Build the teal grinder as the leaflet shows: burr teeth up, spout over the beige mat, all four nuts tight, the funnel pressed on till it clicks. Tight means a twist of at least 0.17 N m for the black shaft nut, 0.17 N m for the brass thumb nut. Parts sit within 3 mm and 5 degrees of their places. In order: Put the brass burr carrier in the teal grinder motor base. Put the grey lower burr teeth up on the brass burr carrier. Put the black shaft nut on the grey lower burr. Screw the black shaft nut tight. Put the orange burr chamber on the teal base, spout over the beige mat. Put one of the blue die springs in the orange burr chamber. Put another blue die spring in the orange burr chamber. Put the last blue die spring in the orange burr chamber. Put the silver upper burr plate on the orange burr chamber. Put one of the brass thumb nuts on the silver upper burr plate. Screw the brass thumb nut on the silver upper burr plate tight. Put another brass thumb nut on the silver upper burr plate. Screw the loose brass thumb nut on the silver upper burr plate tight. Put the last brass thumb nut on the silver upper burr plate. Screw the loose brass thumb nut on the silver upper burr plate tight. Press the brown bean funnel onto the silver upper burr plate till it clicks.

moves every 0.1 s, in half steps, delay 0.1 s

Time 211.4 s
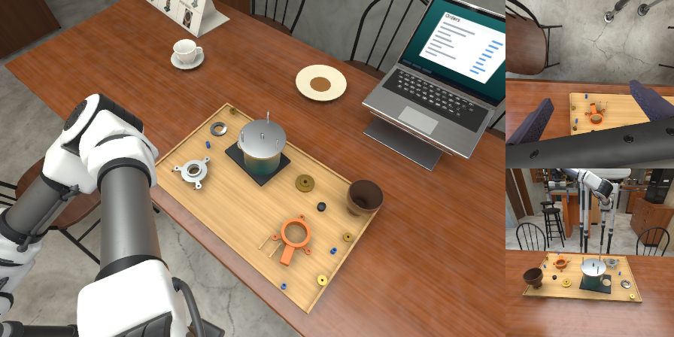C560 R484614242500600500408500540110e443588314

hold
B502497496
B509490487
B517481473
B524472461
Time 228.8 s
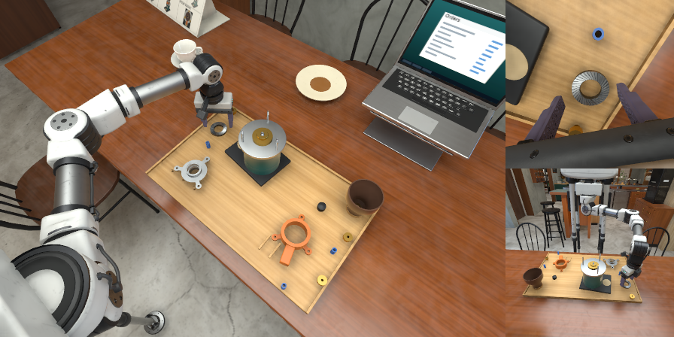C560 R465696404500600500400500504075e399629344

R497524500
R497516500
hold
hold
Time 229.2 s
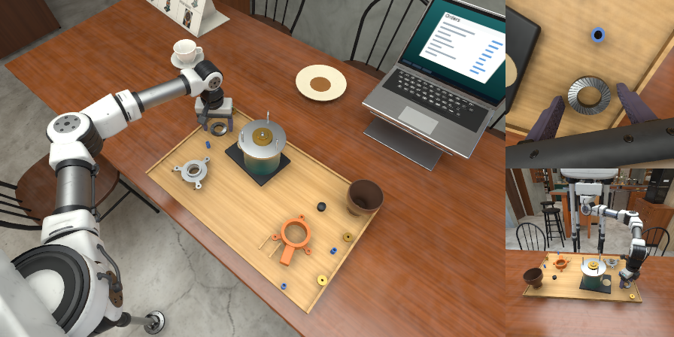C560 R465700404500600500400500504075e399631344

R501500499500500500470
hold
hold
hold
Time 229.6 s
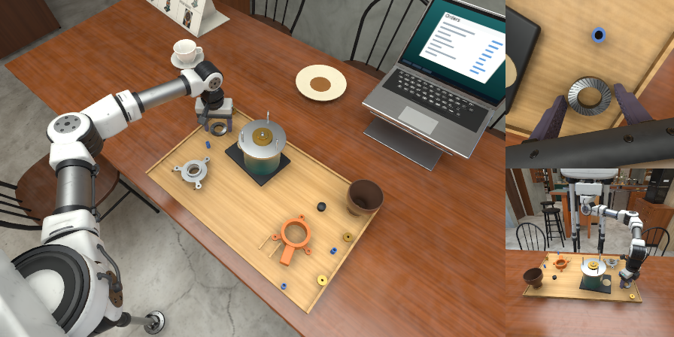C560 R465700403500600500400500504057e399631344

hold
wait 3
R500482500
R501460499
R507432493
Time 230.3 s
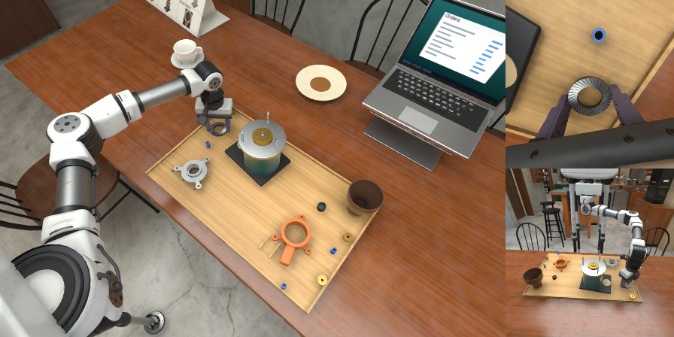C560 R465698403500600500400500504056e399629344

R516414487
R530406476500502500500
R543406464500506500500
R550410454500506500500
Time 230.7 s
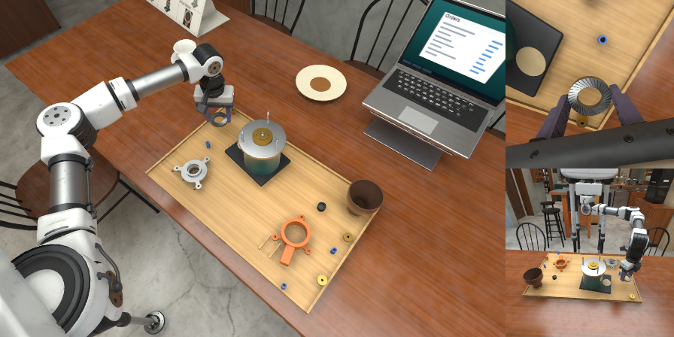C560 R470681400500600500400500505056e400620344

R554412450500506500500
R560422447500506500500e527468505
R564430443500508500500e534472506
R573448437497506500500e540474506
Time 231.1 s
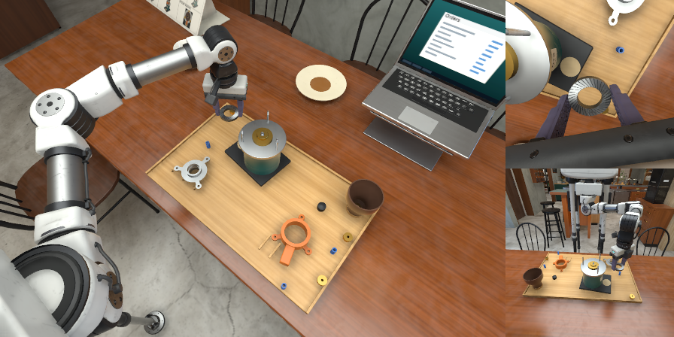C560 R481663389500600501400500509056e405612345

R579464432497506500500
R577486433500506500500
R569502438500506500500
R549516455
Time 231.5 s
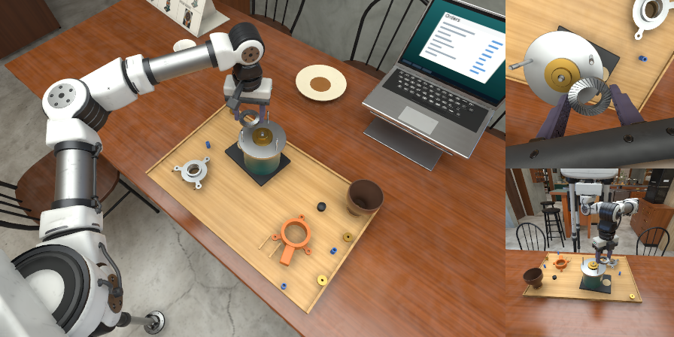C560 R497657376500600500401500514056e414609346

R529522475
R511516489
hold
hold
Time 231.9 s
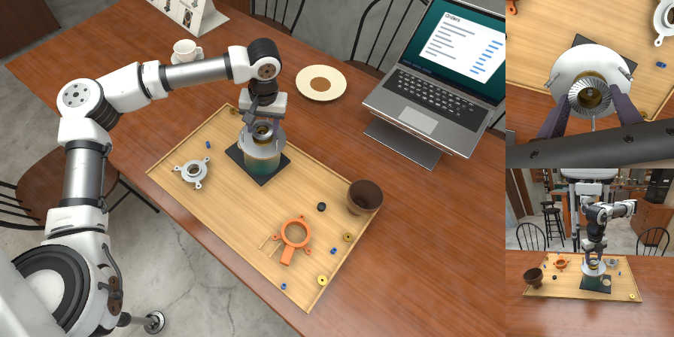C560 R503661371500600500401500515056e417610347

hold
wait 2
R499498501
hold
hold
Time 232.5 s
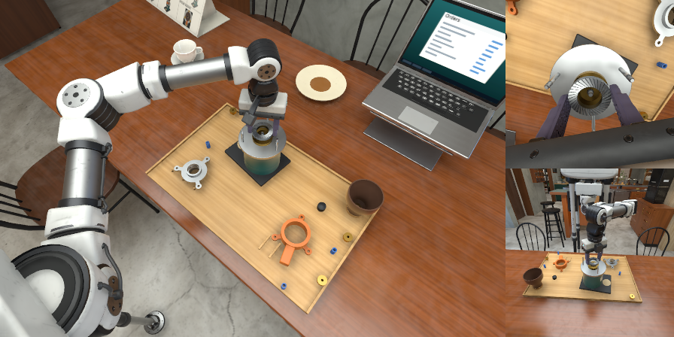C560 R503661371500600500401500515056e416610347

R500500500
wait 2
R500504500
R499508501
R499510501
R499510501
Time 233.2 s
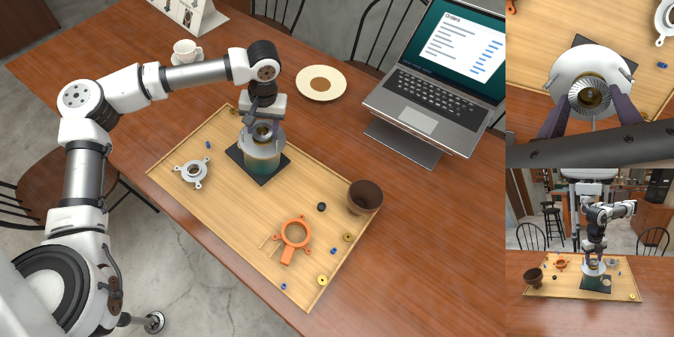C560 R502662371500600500401500515056e416611347

R500510500
R500510500
R500510500
R499510499
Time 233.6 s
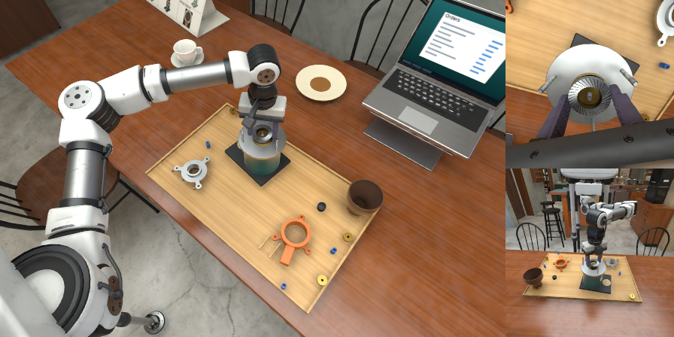C560 R502664371500600500401500515056e416612347

hold
R500502500
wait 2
R500500500500500500515
R500500500500500500509
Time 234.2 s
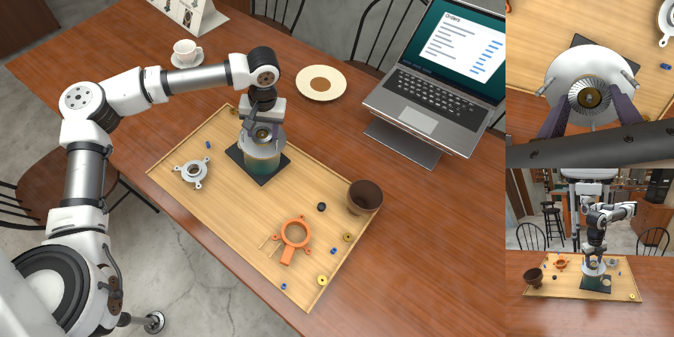C560 R502665371500600500401500515056e416612347

hold
hold
hold
hold
hold
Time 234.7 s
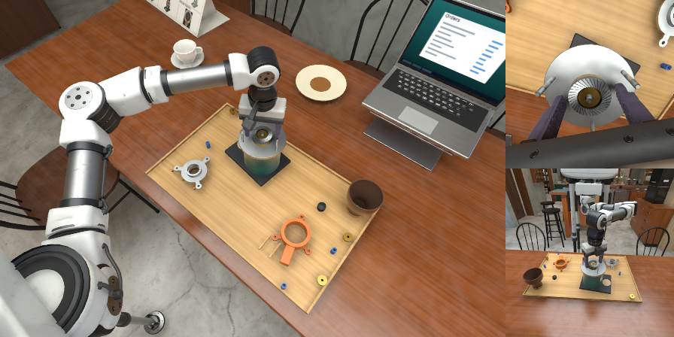C560 R502665371500600500401500515071e416612347

R500500500500500500504
hold
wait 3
R500484500
R501464499
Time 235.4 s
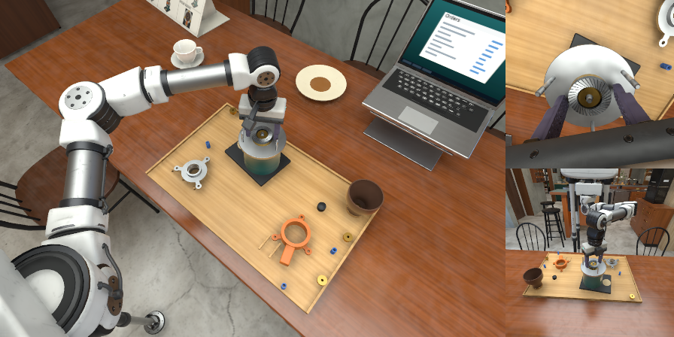C560 R502664371500600500401500515065e416612347

R507440493500496500500
R516428485500488500500
R539438462500464500500
R560458444500442500476
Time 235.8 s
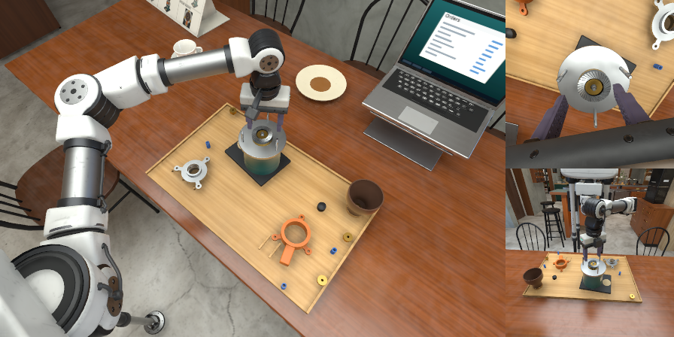C560 R506651367500600500400500503065e420605346

R570492437500432500500
R569520438500432500500
R563542441500426500500
R560554444500420500500
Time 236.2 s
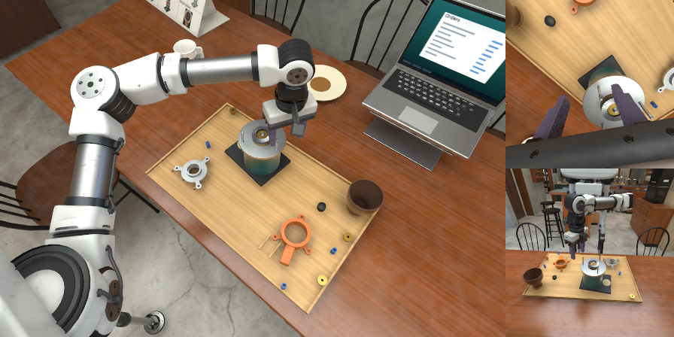C560 R520654355500600500411500454047e431601346

R559564445500420500500
R559570445500424500500
R557572447500426500500
R556572448500424500500
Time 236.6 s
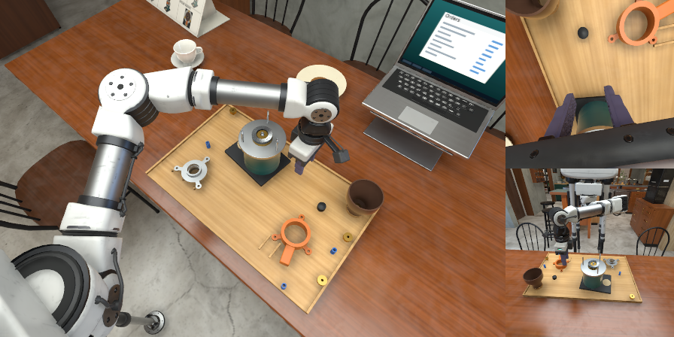C560 R533668343499600500449500414041e443604346

R553572451500422500500
R547570457500422500500
R539568462501438499500
R531564469501460499500
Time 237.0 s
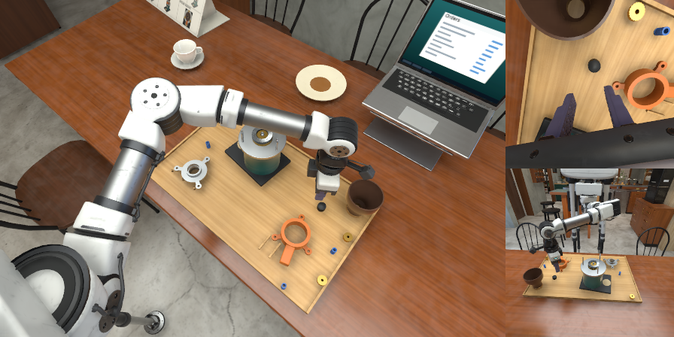C560 R543683334499600500499500400041e455609344

R520556480499476499500
R510542490499486499500
R504522499
R501506499501498499500
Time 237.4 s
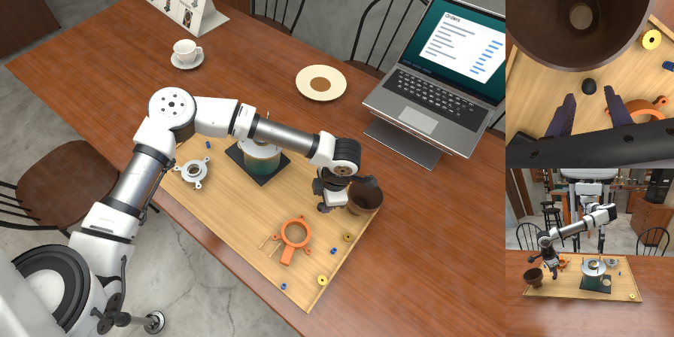C560 R546692331500600500511500401041e459613344

hold
R499498501500500500500
hold
R500500500
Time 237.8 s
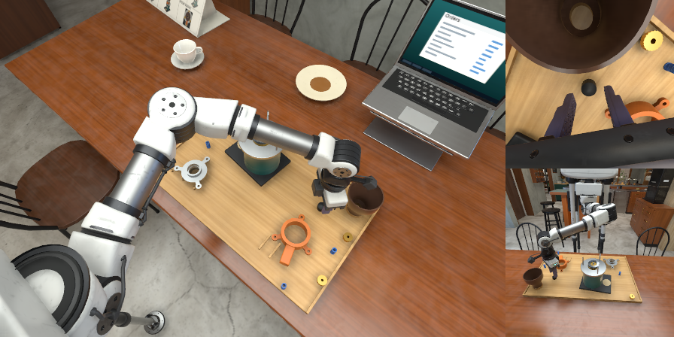C560 R546692332500600500511500401041e458613344

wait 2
R500516500
R500532503
R500540503
R501534501
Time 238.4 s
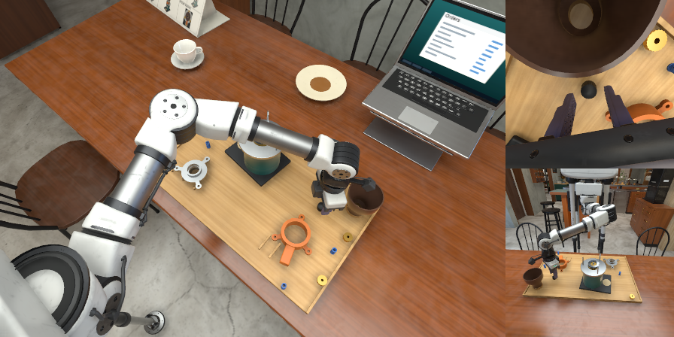C560 R546696332500600500511500401041e459616344

R500520500
R500508500
hold
R499500499500500500476
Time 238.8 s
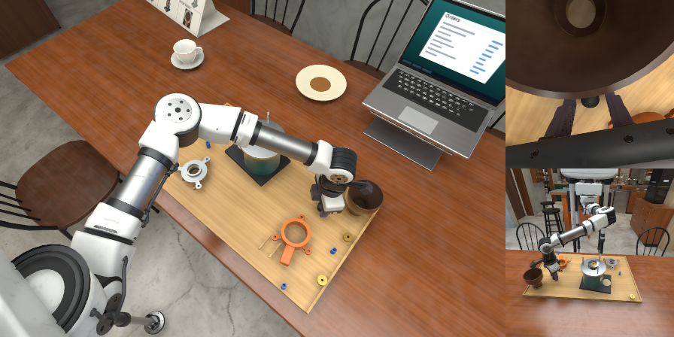C560 R546700332500600500511500401041e460617344

hold
hold
hold
hold
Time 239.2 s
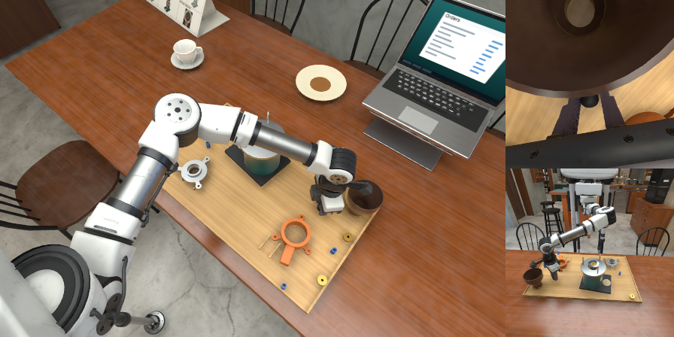C560 R546700332500600500511500401024e459617344

hold
R501500501500500500492
hold
R500500500
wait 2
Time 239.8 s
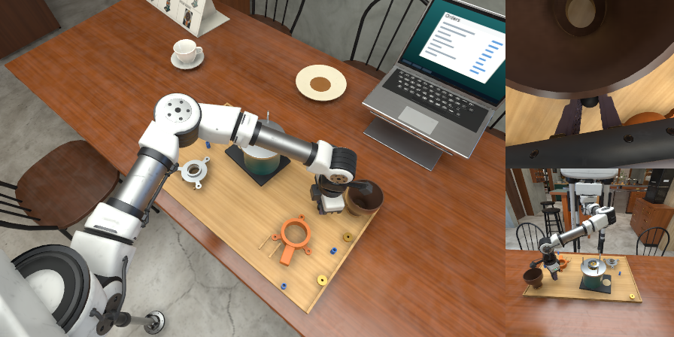C560 R546700332500600500511500401023e460617344

R499482501
R497464503500496500500
R487442513500480500500
R476428521500460500500
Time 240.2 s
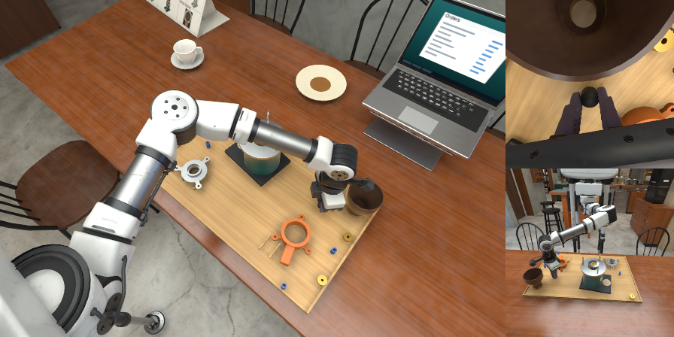C560 R545693333500600500517500401023e458613344

R466416531500444500500
R461412535499438501500
R461408538499436501500
R461408538499436501500
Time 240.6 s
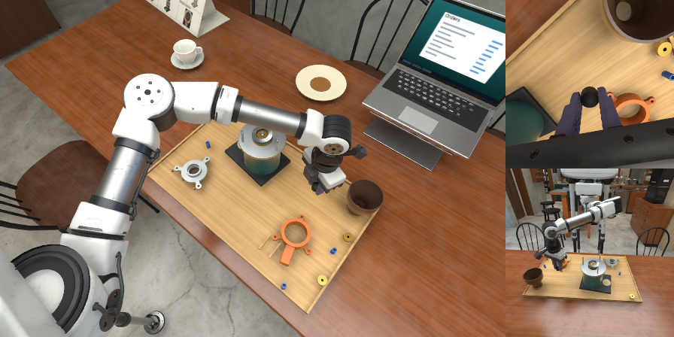C560 R537675340501600500556499417023e448602344

R459410538501434501500e455464497
R457412539501432501500e455486502
R453420543499426501500e452498505
R447428549499422501500e450488501
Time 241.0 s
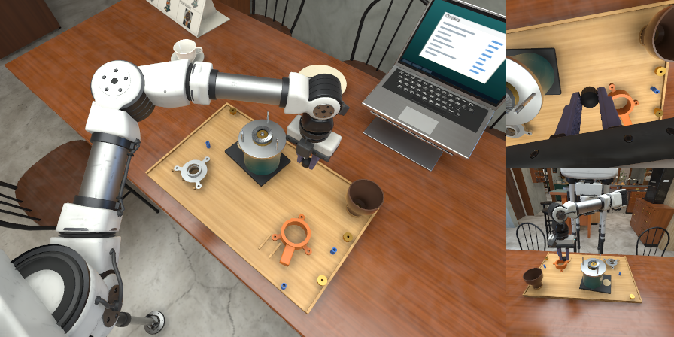C560 R528656348500600500589500454023e438597344

R439446557500424500500e446482497
R431464564501428501500e442500501
R426492570499430501500e439516504
R427516571499432501500
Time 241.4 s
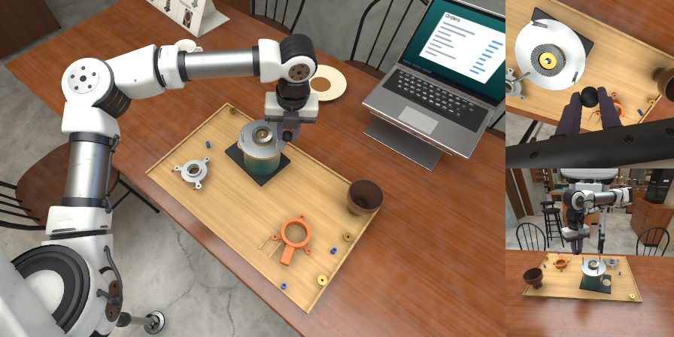C560 R514648361500600500600500506023e425597344

R436534560500440500500
R451540545501450501500
R471542528501466501500
R486536514500482500500
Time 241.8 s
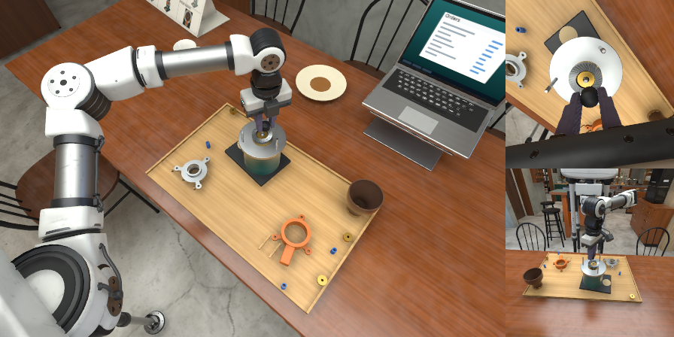C560 R503656371500600500591500542023e417599344

R496522504500494500500
R499508501500498500500
hold
hold
R500502500
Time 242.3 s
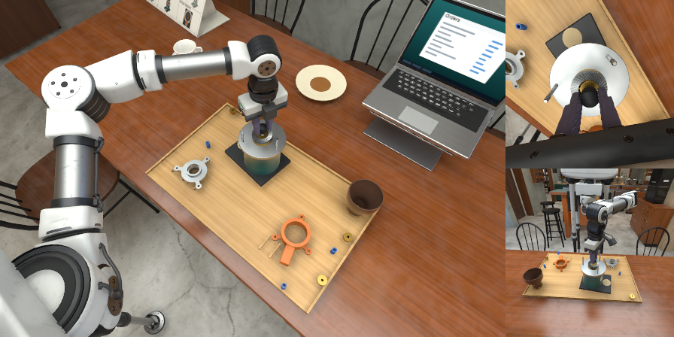C560 R503659371500600500589500545023e417600344

R500506500
R500508500
R500510500
R500512500
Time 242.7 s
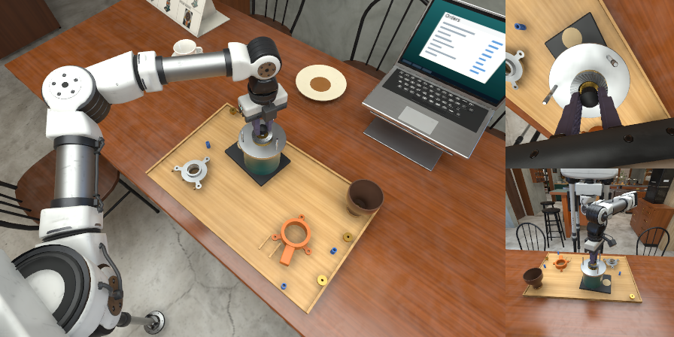C560 R503660371500600500589500545023e417600344

R500512500
R500508500
R500504500
hold
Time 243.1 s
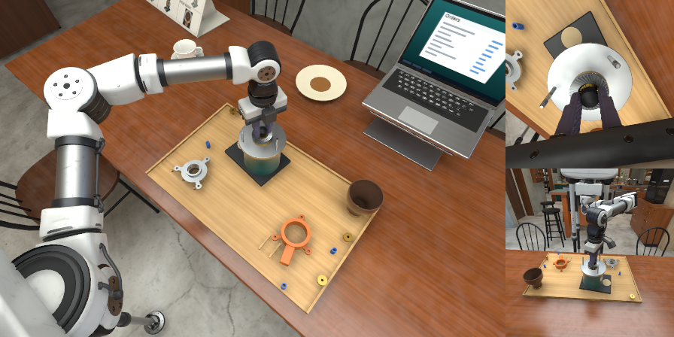C560 R503662371500600500590500545023e417601345

hold
R500500500500526500500
R500500500500556500500
R500500500500586500500
R500500500501606499500
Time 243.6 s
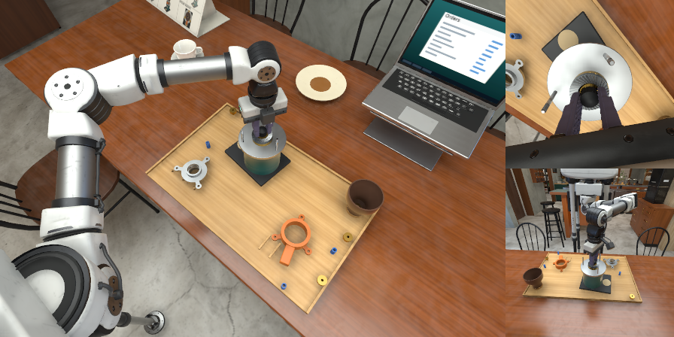C560 R503662371500600500598500520023e416603345

R500500500501616499500
R500500500500618500500
R500500500499618499500
R500500500500618497500
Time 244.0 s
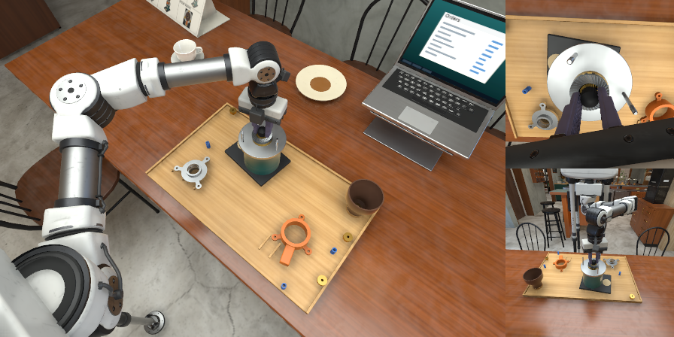C560 R502662371499600500581501441023e416607346

R500500500500618497500
R500500500499618499500
R500500500499618499500
R500500500499618499500
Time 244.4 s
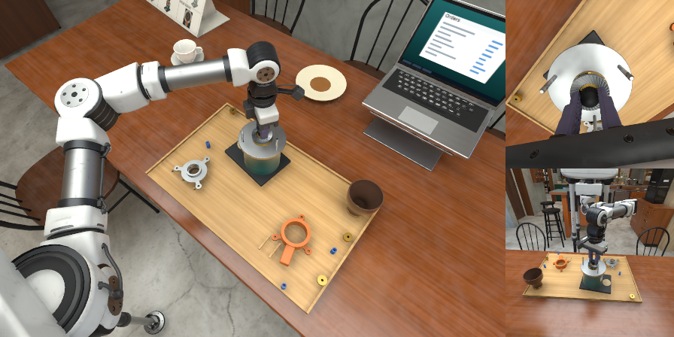C560 R502662371500600500509500400023e416611347

R500500500499618499500
R500500500499618499500
R500500500499618499500
R500500500500618500500
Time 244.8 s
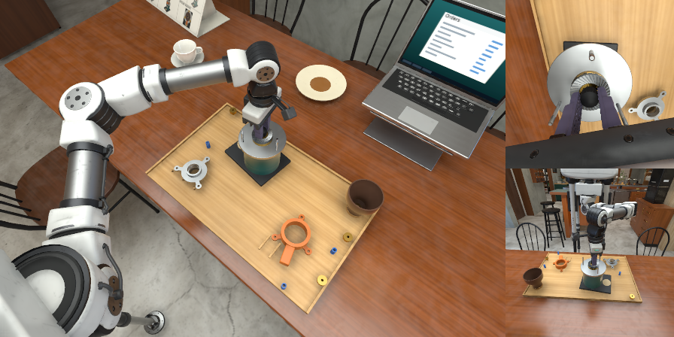C560 R502662371500600500431500427023e416614347

R500500500500618500500
R500500500500618500500
R500500500501620499500
R500500500501620499500
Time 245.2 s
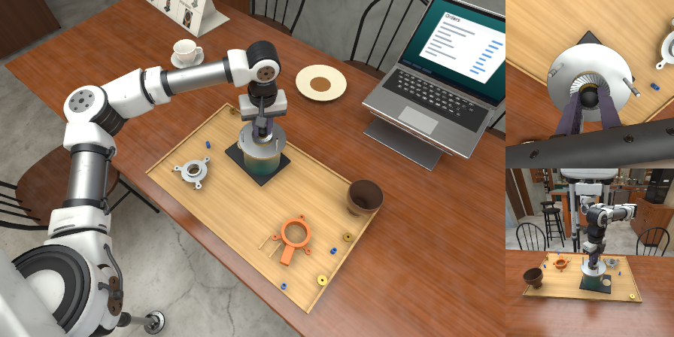C560 R503662371500600500400500503023e417616348

R500500500500618500500
R500500500500614500515
R500500500501598499509
R500500500501574499500
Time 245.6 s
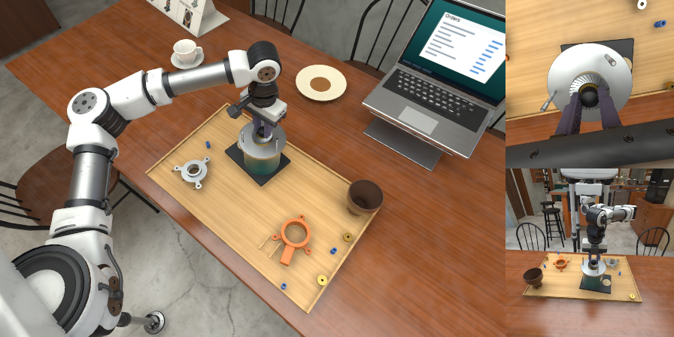C560 R503662371500600500435500576023e417618348

R499500501500542500500
hold
hold
hold
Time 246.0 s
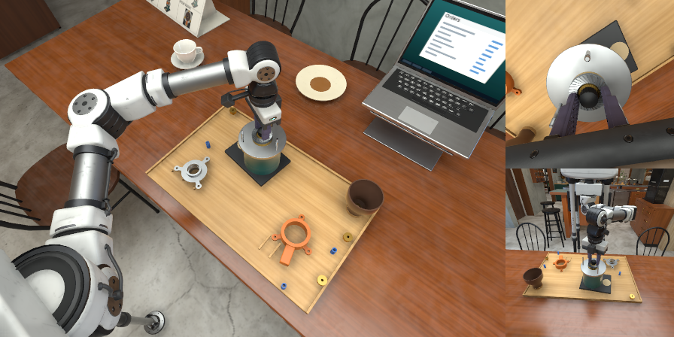C560 R502662371500600500457500590032e417618348

hold
hold
R500500500500474500500
R500500500500444500500
R499500499500412500500
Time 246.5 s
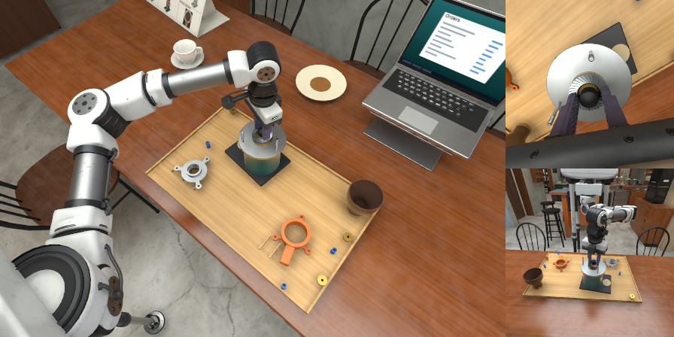C560 R502662371500600500441500580032e417617348

R499500499500392500500e497502500
R501500499500380500500
R501502499500378500500
R500500500500378500500
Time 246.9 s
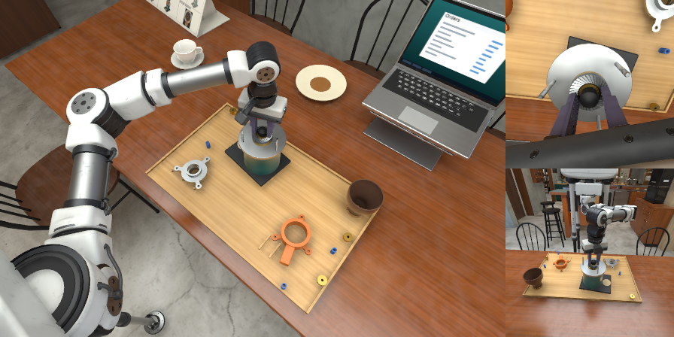C560 R503663371500600500401500511032e417617348

R500500500500380500500
R500500500500378500500
R500500500500378500500
R500500500500378500500
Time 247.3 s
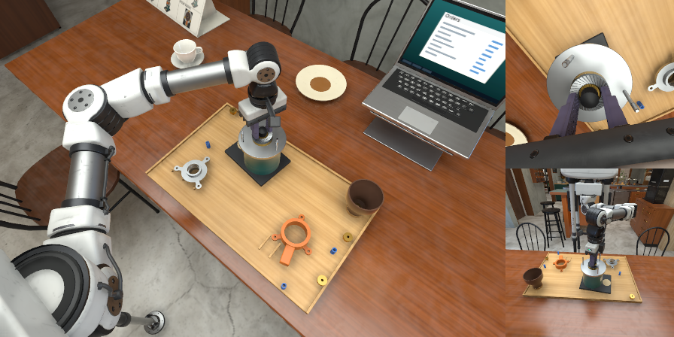C560 R502663371500600500427500431032e416614347

R500500500500380500500
R500500500500380500500
R500500500500378500500
R500500500500378500500
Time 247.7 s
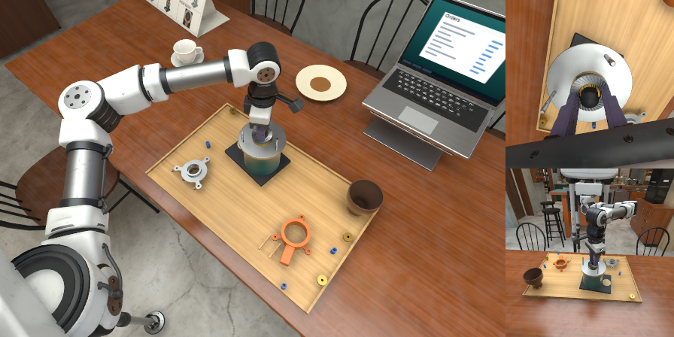C560 R503663371500600500506500400032e416611347

R499498501500378500500
R499498501500378500500
R500500500500378500500e500488497
R500500500500380500500
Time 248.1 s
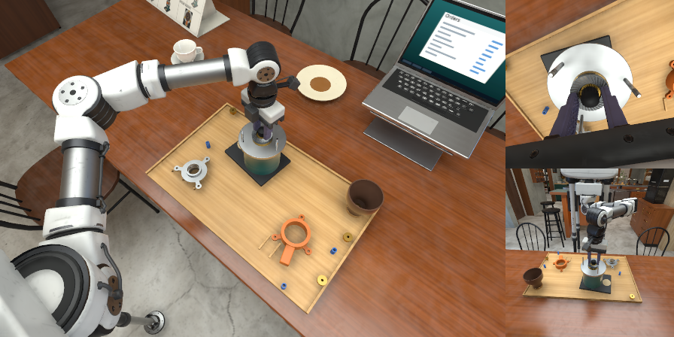C560 R502662371500600500581500441032e416607346

R500500500500380500500
R500500500500378500500
R500500500500378500500
R500500500500378500500
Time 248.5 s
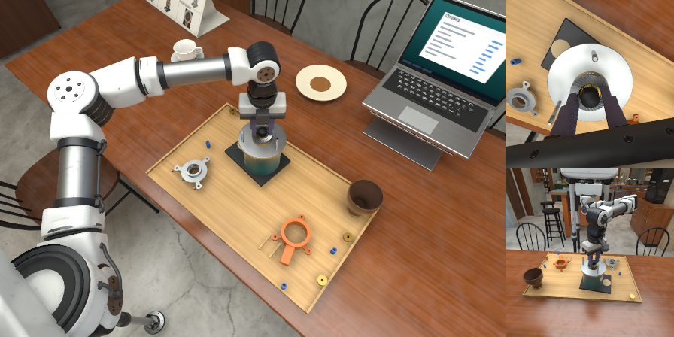C560 R502663371500600500597500524032e416603345

R500500500499378501500
R501500499500380500500
R500500500500384500484e503480494
R500500500500400500500
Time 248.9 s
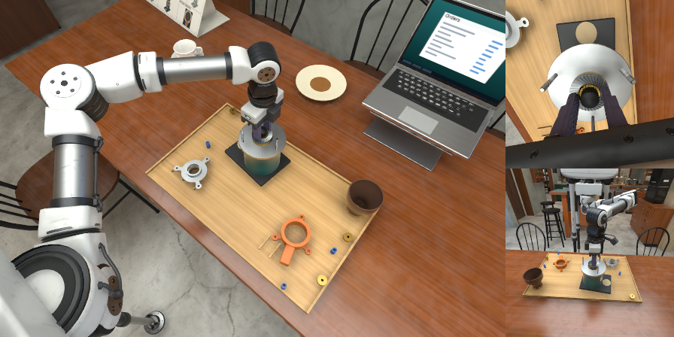C560 R503663371500600500546500589032e417598344

R500500500499428501500
R500500500500484500500
R500500500500540500500
R500500500500584500500
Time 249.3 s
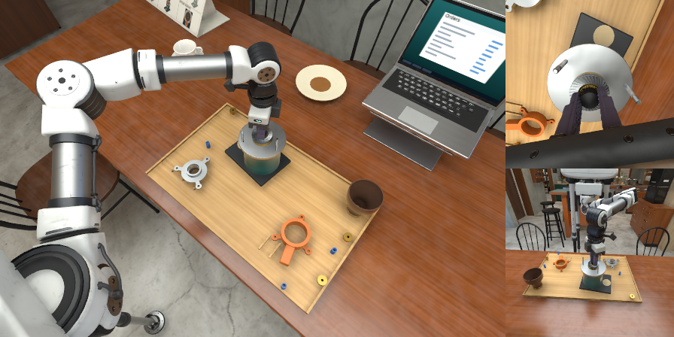C560 R502663371500600500530500595023e417597343

R500500500500610500500
R500500500500620500500
R500500500500622500500
R500500500499622499500
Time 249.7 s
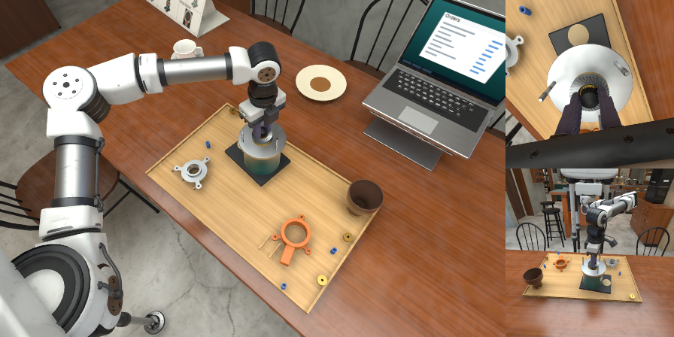C560 R502663371500600500590500543023e417602345

R500500500499622499500
R500500500501622499500
R500500500501622499500
R500500500499622499500
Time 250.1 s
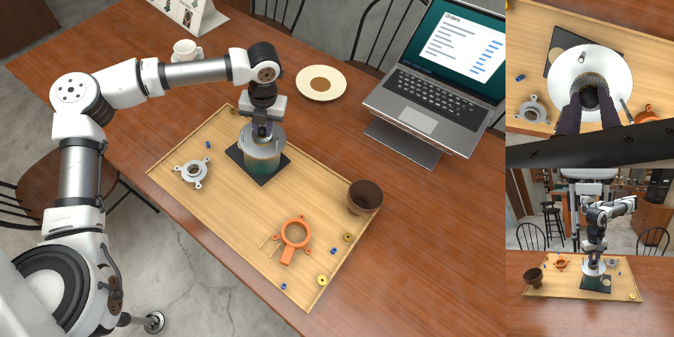C560 R503663371500600501591500458023e416606346

R500500500499622499500
R500500500499624499500
R500500500499624499500
R500500500499622499504
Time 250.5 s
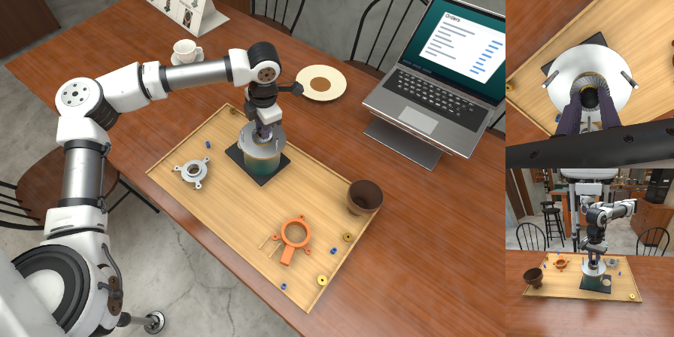C560 R503663371500600500525500403023e416610347

R500500500499622499500
R499500501499622499500
R499500501499622499500
R499500501500622500500
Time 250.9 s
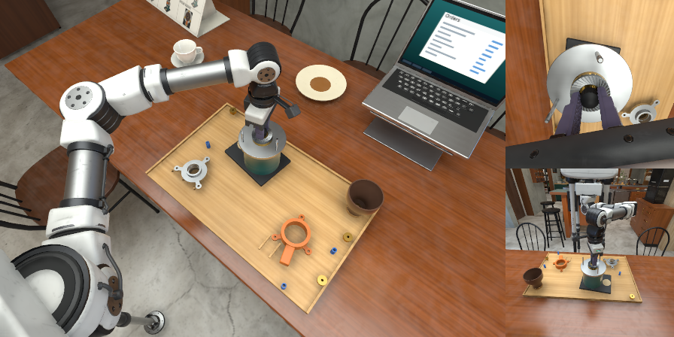C560 R503663371500600500442500419023e416613347

R499500501500622500500
R499500501500622500500
R499500501501622499500
R499500501501622499500
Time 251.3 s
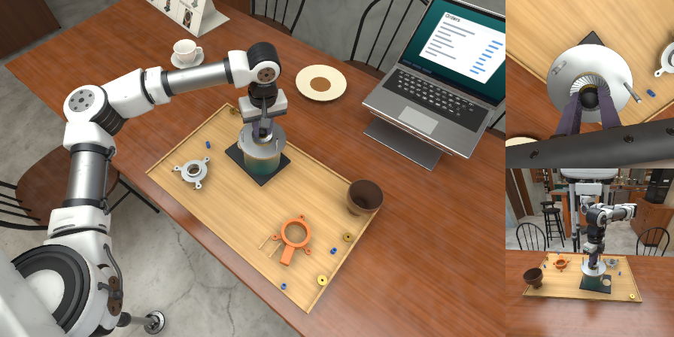C560 R503663371500600500400500493023e416615348

R499500501500622500500
R499500501500622500500
R499500501500618500515
R500500500500600500509
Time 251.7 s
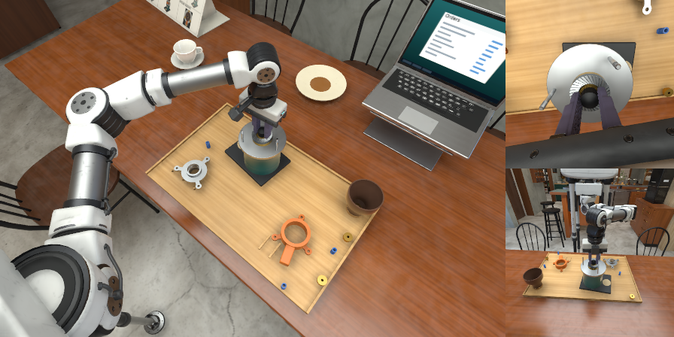C560 R502663371500600500430500572023e417617348

R500500500500576500500
R500500500499544499500
hold
R500500500500502500500
